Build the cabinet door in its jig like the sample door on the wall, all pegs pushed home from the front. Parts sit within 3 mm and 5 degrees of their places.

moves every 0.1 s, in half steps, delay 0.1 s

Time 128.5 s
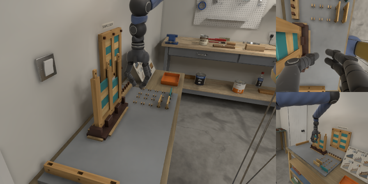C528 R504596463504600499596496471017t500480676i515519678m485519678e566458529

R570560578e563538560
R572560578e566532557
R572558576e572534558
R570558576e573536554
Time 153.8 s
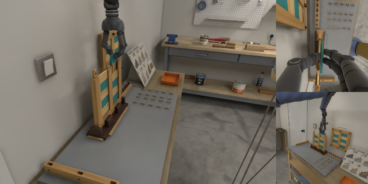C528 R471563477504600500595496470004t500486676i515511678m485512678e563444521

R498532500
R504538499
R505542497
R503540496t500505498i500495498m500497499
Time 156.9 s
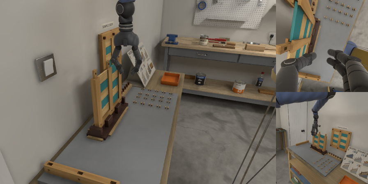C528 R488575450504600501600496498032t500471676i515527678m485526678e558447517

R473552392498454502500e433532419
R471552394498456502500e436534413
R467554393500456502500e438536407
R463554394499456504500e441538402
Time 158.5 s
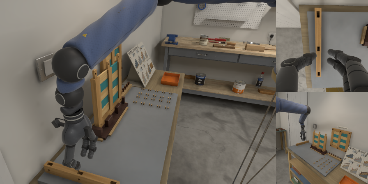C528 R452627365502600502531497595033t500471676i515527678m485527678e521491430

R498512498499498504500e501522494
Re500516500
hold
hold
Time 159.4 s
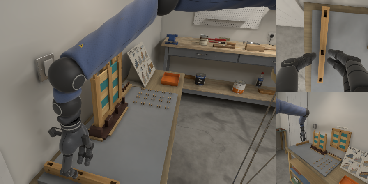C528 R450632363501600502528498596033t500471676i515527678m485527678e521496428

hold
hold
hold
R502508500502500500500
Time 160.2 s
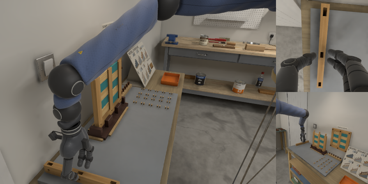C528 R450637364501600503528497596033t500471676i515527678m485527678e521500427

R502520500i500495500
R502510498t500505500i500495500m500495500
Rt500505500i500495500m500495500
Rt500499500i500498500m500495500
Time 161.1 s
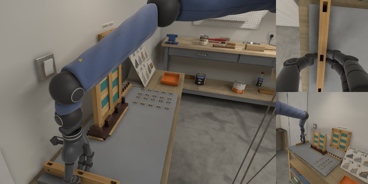C528 R450641364501600503528497596018t500478676i515519677m485519678e522505426

R509438504500502500500m500482493
R528430512500510500500t500523490
R555434522500518498500
R577436534500526498500
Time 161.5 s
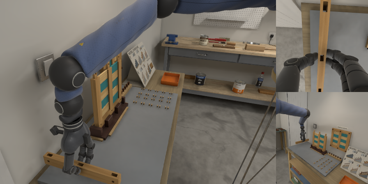C528 R452629365500600503532497595018t500479676i515519678m485519677e521497433

R591436545500532500500
R591434556498538500500e512458609
R585432563498540498500
R573426570501540496500
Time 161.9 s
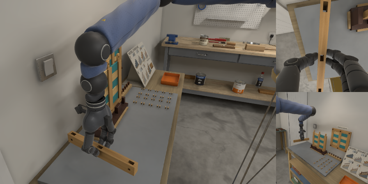C528 R470616374499600502553498585018t500479676i515519678m485519677e523488456

R564426577501540496500e527442594
R552424582501540496500
R543422587499540496500
R532424592499542496500
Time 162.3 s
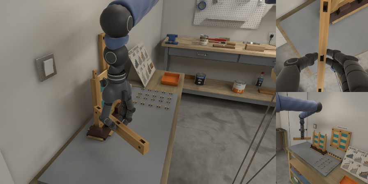C528 R484600390500600502575499566018t500479676i515519678m485519677e530476478

R521422596501542496500
R513424597501540496500
R504424597502540498500e550460576
R498426596500542498500e551462570
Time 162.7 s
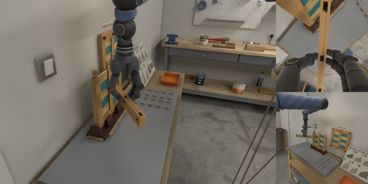C528 R489584411501600501592498540018t500479676i515519678m485519677e540469499

R492426596500542498500e550466564
R486432595501540496500e547446549
R483436592502540498500e544434536
R477436589502540498500e542418523
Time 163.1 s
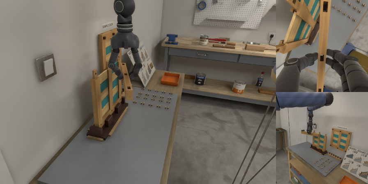C528 R487569433502600500599498510018t500479676i515519678m485519677e552459513

R473438588502542498500e542398507
R465442581502538498500e532402492
R457452567502530500500e516444491
R460468545502518500500e502482492
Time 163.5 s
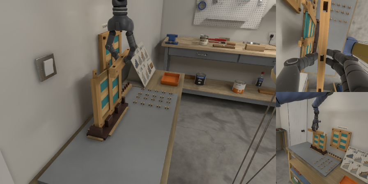C528 R481557452503600499598497480018t500479676i515519678m485519677e561438516

R471486523500508500500e494498491
R485492505e491504492
R496494497
hold
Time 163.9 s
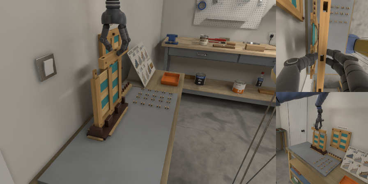C528 R474553459504600499596496472018t500479676i515519678m485519677e561435515

hold
R501496496502500500500
hold
hold
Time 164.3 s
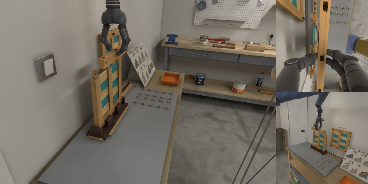C528 R475553459503600499596497472018t500479676i515519678m485519677e561435514

hold
hold
hold
hold
R492496500
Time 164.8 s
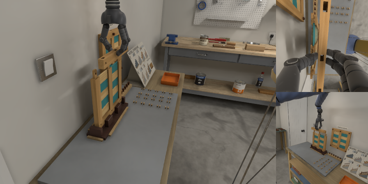C528 R474553459503600500596497472018t500479676i515519678m485519677e561435514

R479498504
R466500507
R460504508498502500500
R468506506
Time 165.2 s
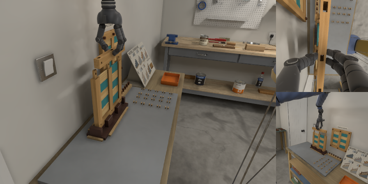C528 R470553460503600500596497472018t500479676i515519678m485519677e558436512

R483510505
R494510501
R503512496
R503510496
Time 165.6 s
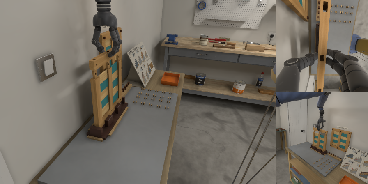C528 R465556462504600498596496471018t500479676i515519678m485519677e556439510

R503508496
hold
R503500496
hold
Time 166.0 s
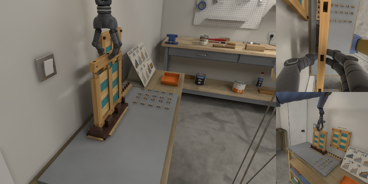C528 R465558462504600498596496471018t500479676i515519678m485519677e555440510

hold
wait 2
R501494494
hold
hold
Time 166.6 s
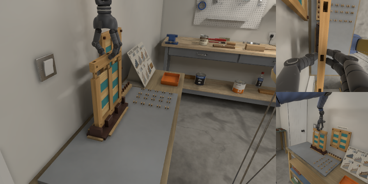C528 R465558461503600499596496471018t500479676i515519678m485519677e555440510

R503496496
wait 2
R503504496
R503512496
R503522496
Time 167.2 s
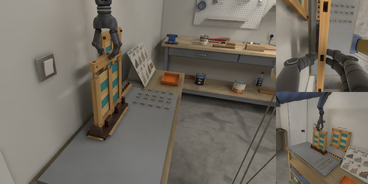C528 R465559461503600499596496471018t500479676i515519678m485519677e555441510

R501526496t500517493i500486495m500486495e489516494
R501524496t500506498i500495499m500495499
R501514496t500499500i500501500m500501500
R502506498t500498500i500502500m500502500
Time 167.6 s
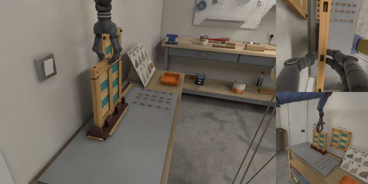C528 R465565461504600499596496471019t500479676i515520678m485520678e554443510

Rt500497500i500503500m500503500
Rt500497500i500504500m500504500
Rt500494500i500506500m500506500
hold
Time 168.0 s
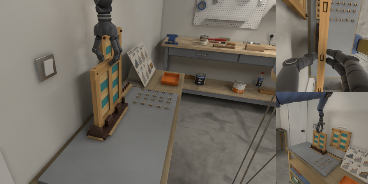C528 R465566461503600499596496471024t500475676i515522678m485522678e554444510

Ri500504500
R503492496m500502500
R503480496
R502464498500502500500
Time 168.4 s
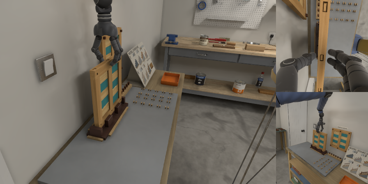C528 R465566461504600499596496471035t500470676i515528678m485528678e554444510

R504444499500504500500
R510440502500514500500t500504500i500495500m500495500
R518450510500528500500
R527468520498542500500t500504500i500495500m500495500e526496530
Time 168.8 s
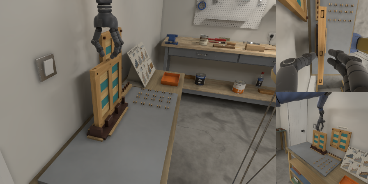C528 R465557461503600498595496468036t500470676i515529678m485528678e557439511

R533480529498552500500t500504500i500495500m500495500e536484534
R540490535498558500500t500504500e539490539
R543496538496558499500t500501500m500498500e544510552
R546502542496558499500t500506498i500494498m500495498e547524559
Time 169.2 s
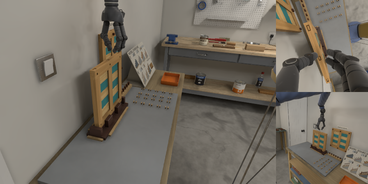C528 R472551468502600496575496434023t500476676i515522678m485521678e565436519

R547506549496558497500t500501500i500499500m500499500
R549512551496558497500t500504499i500497499m500496499
R549520551496558497500t500498502i500502501m500502501
R548528553496558497500t500499501
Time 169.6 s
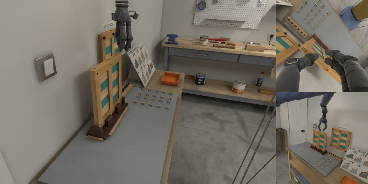C528 R482553479500600492540493409017t500479675i515518677m485519677e577441533

R544532554497558495500e551538549
R540538555497558495500e548540545
R538546551495558495500i500501500e544548542
R532554552495558495500e546552542
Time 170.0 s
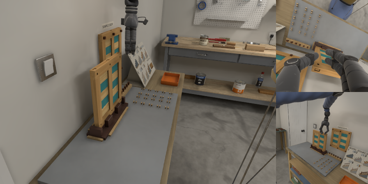C528 R492561491499599490497490401019t500478676i515520678m485520678e589449544

R526560550495558495500e538554534
R519570547495558495500e529558528
R511578543495558495500e522558523
R502584537495558495500
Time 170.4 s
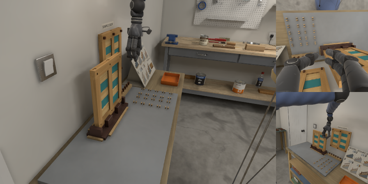C528 R497575502497599486454487412019t500478676i515520678m485520678e597460552

R493592533495558495500
R482600527495556495500
R472606519495554495500e475572493
R463608511495552495500e464570486
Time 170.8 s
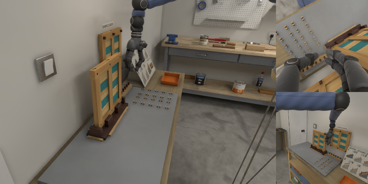C528 R495595510496599483421487441019t500478676i515520678m485520678e597474554

R454608505495550495500e454574476
R449600502495544497500e451574471
R444586503496534497500e450570465
R450564504498522500500e454566468
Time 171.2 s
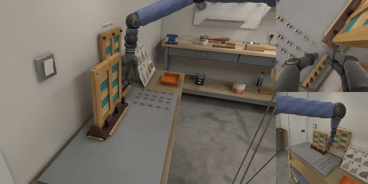C528 R486619513495598481404490474019t500478676i515521678m485520678e588489549

R463538502
R477512503502502502500
R490498498
hold
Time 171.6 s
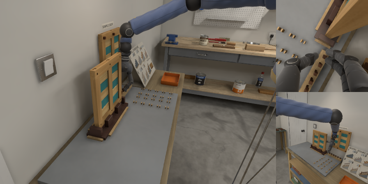C528 R477629514494598480402491484020t500478676i515521678m485520678e581498544

hold
hold
hold
R500498498
hold
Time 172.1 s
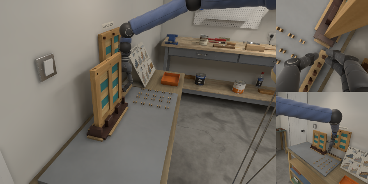C528 R477629514493598480402490484020t500478676i515521678m485520678e581498544

R500496498
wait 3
R498500498
R494506499
R490512500
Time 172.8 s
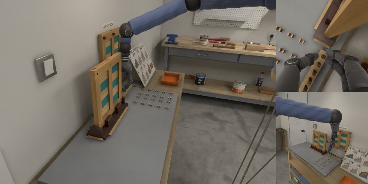C528 R476630514493598480402490484020t500478676i515521678m485520678e581498544

R488516500
R490522498502500502500
R496524499t500504500i500496500m500496500
R500520498t500505500i500495500m500495500
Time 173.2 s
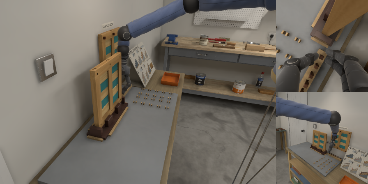C528 R474635515493598481402490484019t500478676i515520678m485520678e578501541

R502514498i500495500m500495500
Ri500499500m500499500
Rt500503499i500497499m500498499
Rt500502500i500497500m500497500
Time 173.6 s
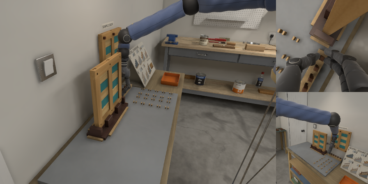C528 R474638515493598481402489484010t500483676i515516678m485516678e578503541

Rt500502499i500498499m500498499
Rt500504499i500497499m500496499
Rt500507497i500496498m500494498
hold
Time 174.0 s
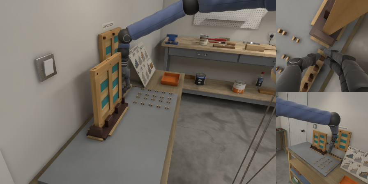C528 R474638515492598481402489484006t500485676i515513677m485515678e578503541

R500486498i500497499m500493498
R500472498
R503456496
R507448497e505472505
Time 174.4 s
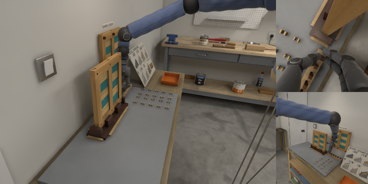C528 R473635515492598481402489484003t500487675i515510676m485515678e578502541

R520450492
R535458487
R546476487
R547484491498502500500
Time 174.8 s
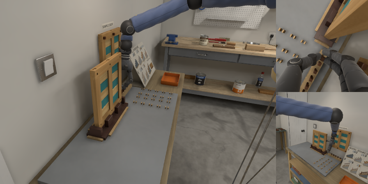C528 R479625513492598481402489484003t500487675i515509676m485515678e583496545

R560484488497504504500
R571476484494506511500e587500551
R559468482487514524500e616506559
R539460478479520534500
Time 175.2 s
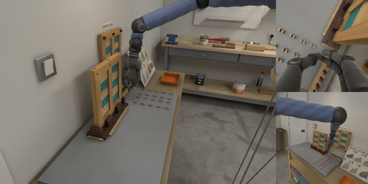C528 R491622511485597479402483488003t500487675i515509676m485515678e597495554

R523452476475524540500
R514454474473528543500
R508450471472530545500
R510448469472530545500
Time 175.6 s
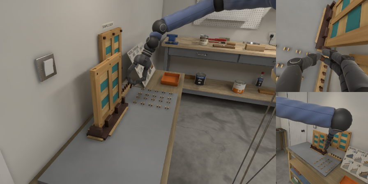C528 R495612506454583469411455512003t500487675i515509676m485515678e627499565

R510444469472530545500t500504499m500492497e609520515
R511444468472532545500
R511444468473534543500
R511446466473534543500
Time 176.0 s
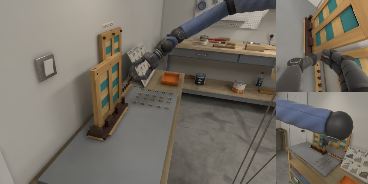C528 R496600499424558470435436540003t500486676i515509676m485515678e649503568

R509444465473534543500
R507446465475536544500
R507448467476536544500
R507452467479536543500t500504499e462584478
